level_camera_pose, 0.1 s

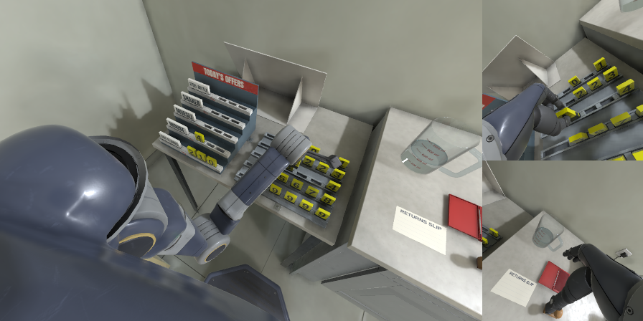R 542 351 158, 0 100 0, 53 0 85, 96, tips 15 -12 123, 21 106 124, 4 106 125, -13 107 122, -28 104 102. L 176 552 380, 2 100 3, -46 3 -89, 0, tips 15 -36 123, 16 -56 125, 6 -44 65, -10 -41 57, -21 -40 52. Base. Head 32 56. Camera 1470, 0 83 56, 100 0 0
R636588290500600500553500585096t500500500i500500500m500500500r500500500l500500500 L544638345502600503454503411000t500500500i500500500m500500500r500500500l500500500 B500500500 E500500

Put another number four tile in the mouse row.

R636588289500600500553500585096 L531638350501600503454503411000t501490497i502510496m500499498r499499499l500499499 E499500
